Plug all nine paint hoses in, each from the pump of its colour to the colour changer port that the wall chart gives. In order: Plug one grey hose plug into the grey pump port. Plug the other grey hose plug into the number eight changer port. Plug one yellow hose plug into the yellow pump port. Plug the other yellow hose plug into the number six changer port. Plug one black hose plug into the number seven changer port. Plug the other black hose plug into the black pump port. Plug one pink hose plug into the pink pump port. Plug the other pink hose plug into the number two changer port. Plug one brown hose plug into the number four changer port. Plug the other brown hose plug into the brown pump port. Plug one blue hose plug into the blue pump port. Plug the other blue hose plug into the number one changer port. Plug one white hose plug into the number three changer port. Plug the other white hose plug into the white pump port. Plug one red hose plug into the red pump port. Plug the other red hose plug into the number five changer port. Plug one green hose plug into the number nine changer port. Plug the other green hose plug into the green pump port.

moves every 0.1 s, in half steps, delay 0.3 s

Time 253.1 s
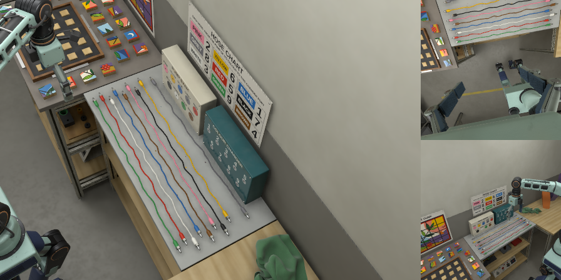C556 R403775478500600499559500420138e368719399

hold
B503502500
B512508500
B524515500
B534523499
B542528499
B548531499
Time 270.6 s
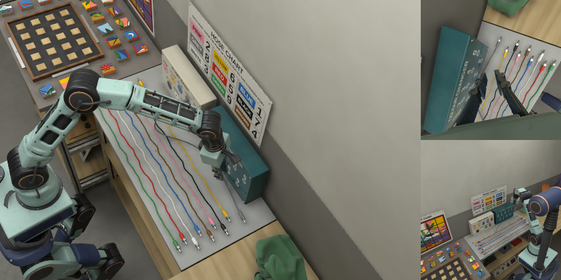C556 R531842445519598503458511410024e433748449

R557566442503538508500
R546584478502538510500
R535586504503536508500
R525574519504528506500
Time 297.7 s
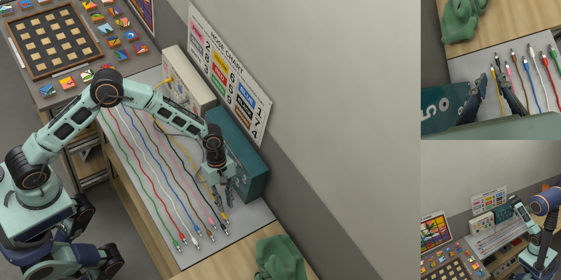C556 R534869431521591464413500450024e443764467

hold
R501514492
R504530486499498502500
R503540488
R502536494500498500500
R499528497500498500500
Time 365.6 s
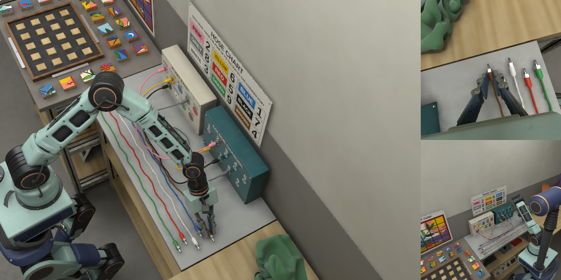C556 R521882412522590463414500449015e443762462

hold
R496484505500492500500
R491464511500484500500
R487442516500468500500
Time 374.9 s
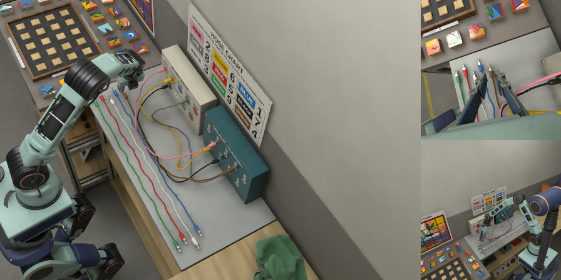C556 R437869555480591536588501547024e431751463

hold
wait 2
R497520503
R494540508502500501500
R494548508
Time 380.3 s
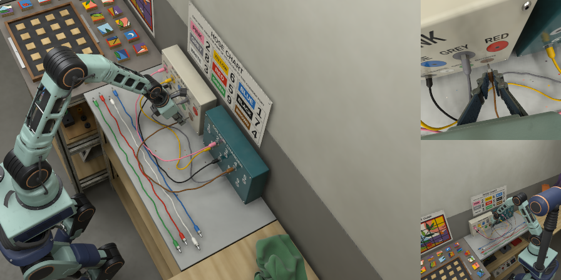C556 R492870520535591522552500415014e417744466

R510500506
R510500506
R510500506
R510498506501500498500
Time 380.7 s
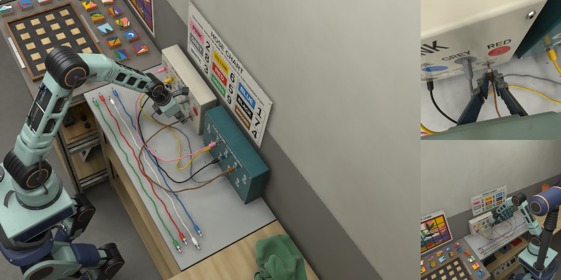C556 R493870521535591522551500414014e418745468

R510498506
hold
hold
hold
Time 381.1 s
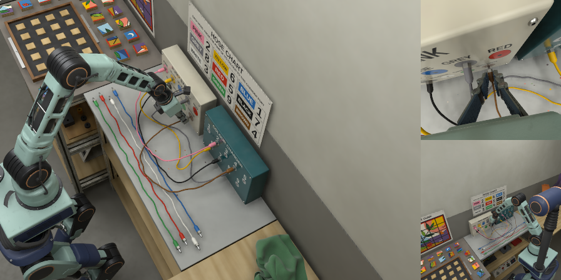C556 R495870522535591521551500414014e419746468

R508498506502500496500
R515496511
R521494513504500495500
R526494515
hold
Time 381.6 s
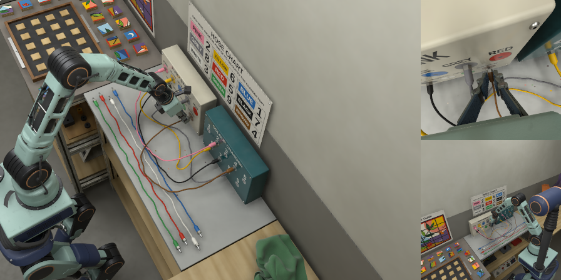C556 R495870522536591521551500414014e419746469

R521496513
hold
hold
R507496505502500496500
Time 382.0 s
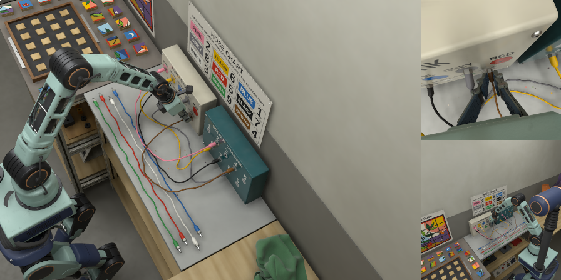C556 R497870523535591521551500414015e420747469

R498498499500500500500
R496498498
hold
hold
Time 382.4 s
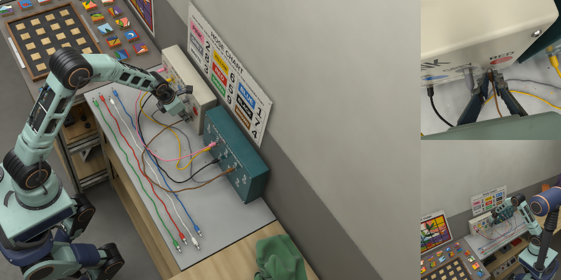C556 R497870523536591521551500414014e420747469

R500500500
hold
hold
hold
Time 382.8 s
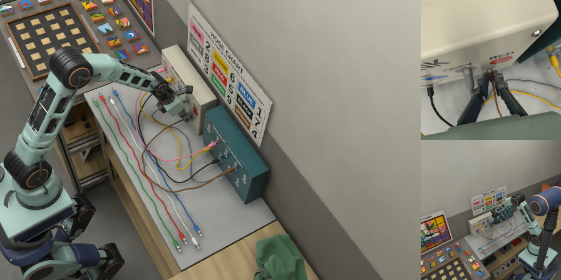C556 R497870523536591521551500414014e420747469

R498500499500500500510
R498500499500500500506
hold
hold
hold
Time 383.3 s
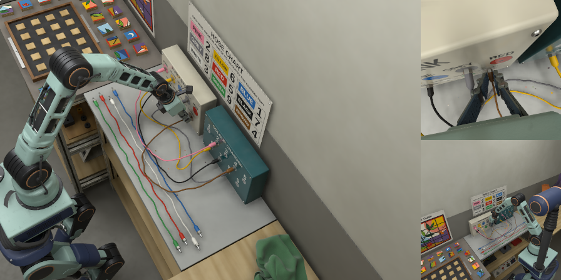C556 R497870523536591521551500414021e420747469

hold
R489476495
R477452488500498500500
R467424482500490500500
R460414481500478500500
R446408490500466500500
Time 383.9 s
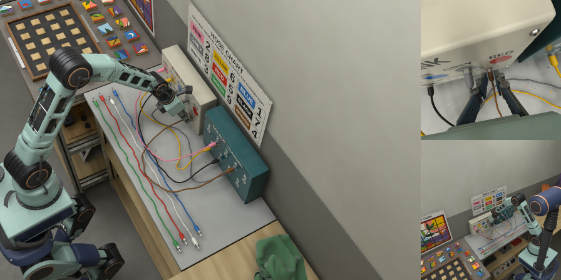C556 R495867522536591522551500414021e417744466

R429414505498458499500
R411436526497452501500
R401464545499452502503
R397486559499452502500
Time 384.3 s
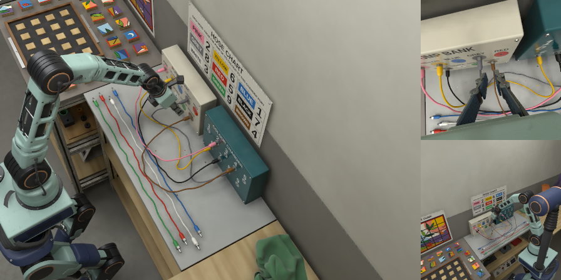C556 R487851519532591527564500423021e409737454

R397496565499452502500
R398500568499452502500
R396502567502452501500
R396502567502452501500
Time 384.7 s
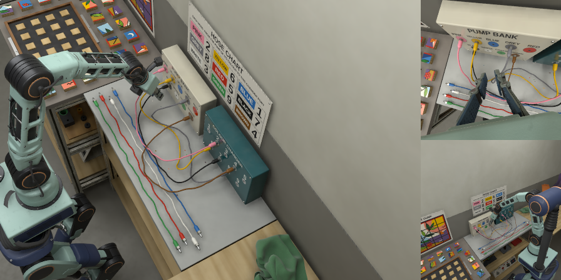C556 R466841528521591536586500449024e400733447

R399508566501452503500
R408530565499452502500
R421556558500452500500
R447576545502452501500
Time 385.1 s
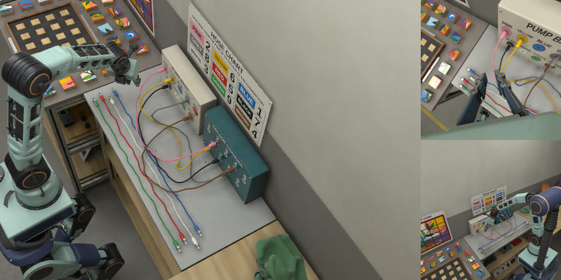C556 R441841544506591541599500487024e400733450

R472582530502452501500
R490580518502452501500
R499570513502456501500
R501554507502468501500
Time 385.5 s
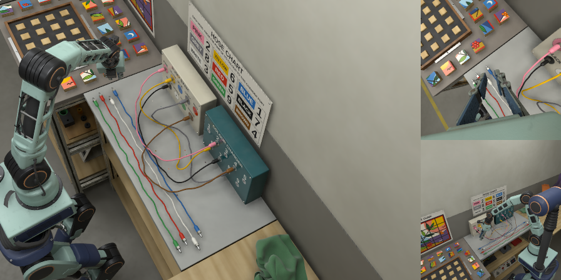C556 R426854555490591540597500523024e412740460

R500538504500482500500
R499520502500492500500
hold
hold
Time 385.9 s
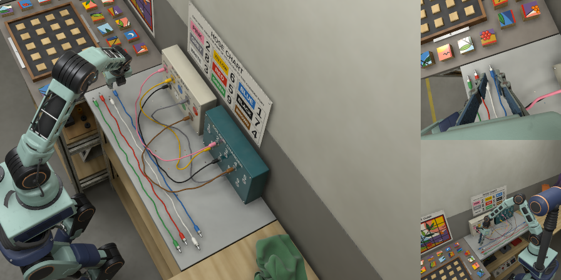C556 R426867557479591537587500548024e424747465

hold
hold
hold
hold
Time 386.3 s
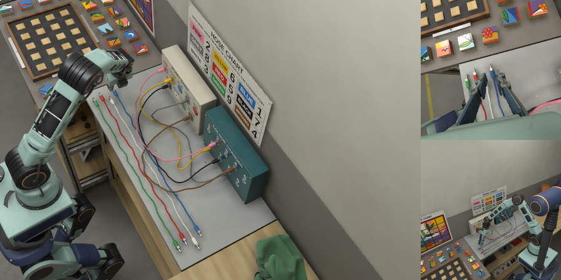C556 R426869558478591536586500552024e426749467

R498520504
R496540509
R495550511
R497544507
R498536504
R500526500
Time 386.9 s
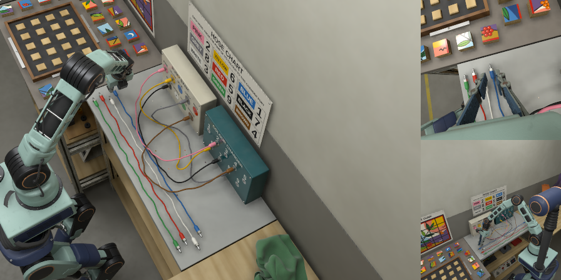C556 R425873558478591536586500552024e427752469

R500512500
R500504500
hold
hold
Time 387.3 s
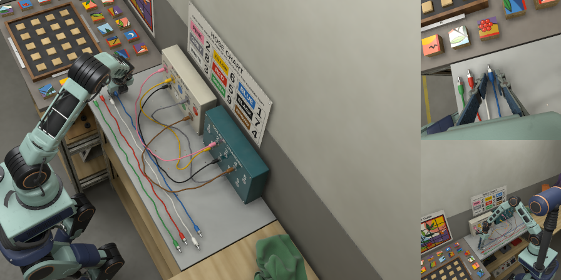C556 R425881560478591536586500552024e430756473

R500502500500500500490
R500502500500500500490
R500504500500500500490
R502502501500500500482
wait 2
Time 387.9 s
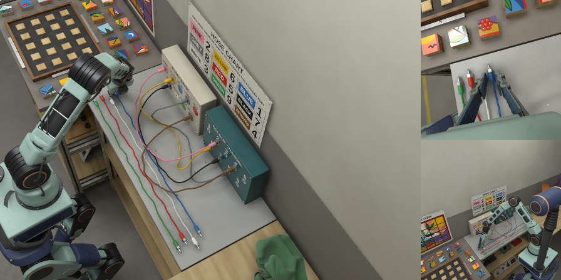C556 R425882559478591536586500552016e431756473

hold
hold
hold
hold
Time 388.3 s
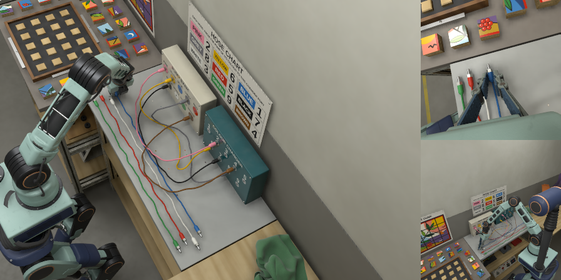C556 R425882559478591536586501552015e431756473

R502480494500506500500
R505456489500514500500
R506432481500528500500
R509416478500542500500
R511402474500548500500
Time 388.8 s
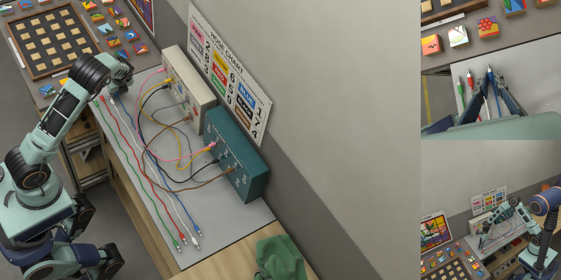C556 R425880559478591536587501550014e430755472

R512396472497550501500
R526402470497550501500
R543408466500550500500
R567430465500550500500
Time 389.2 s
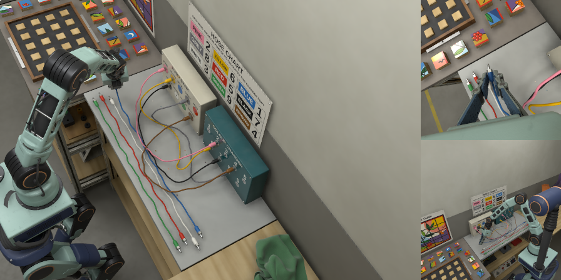C556 R427863554490590541597500524014e415742462

R588456465499552502500
R603480467497552501500
R609492468498550499500
R608500470499550497500
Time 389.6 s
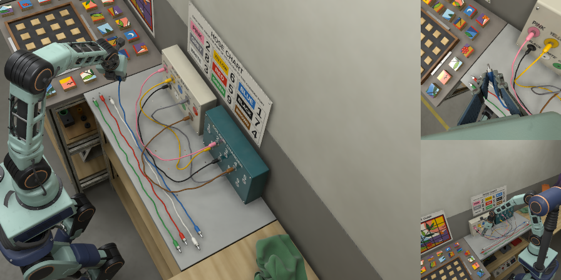C556 R436843547506590542599500486014e398733452

R605506472501552498500
R596514477501552498500
R581524484498550499500
R557536498498548499500
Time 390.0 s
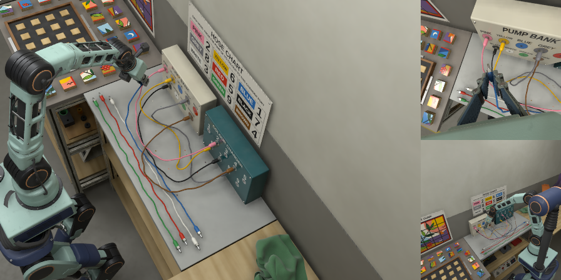C556 R459841540520591536587501450014e400734453

R536544508499544497500
R522540514501528498500
R518528514501512498500
R510514506500504500500
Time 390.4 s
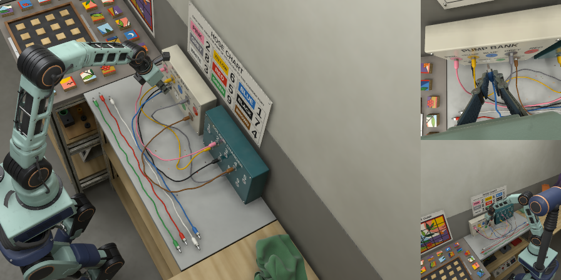C556 R477847537533591524559500419014e405739464

hold
R500500500
hold
hold
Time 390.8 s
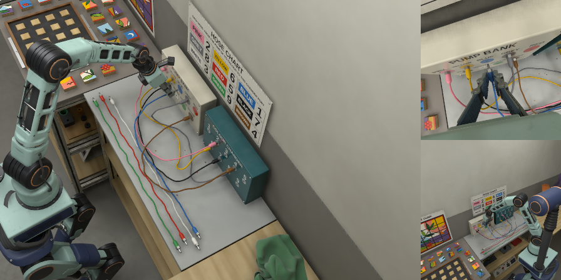C556 R480852539536591521551500414014e406741469

hold
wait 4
R503500503501502498500
R507500505
R508500506
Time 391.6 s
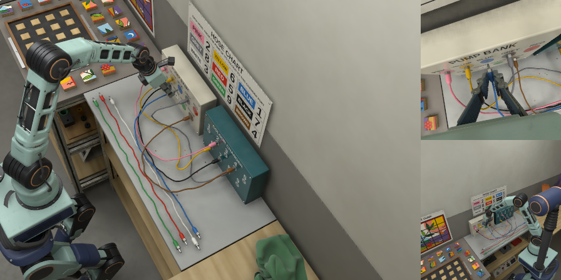C556 R480852539536591521551500414014e407741469

R509500504
R508500506
R510500506
R510500506
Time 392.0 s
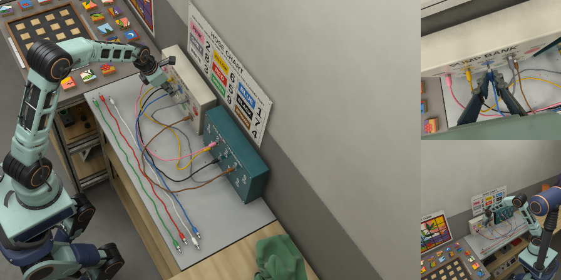C556 R482852540536591521550500413014e407742470

R510498506
hold
hold
R509498504
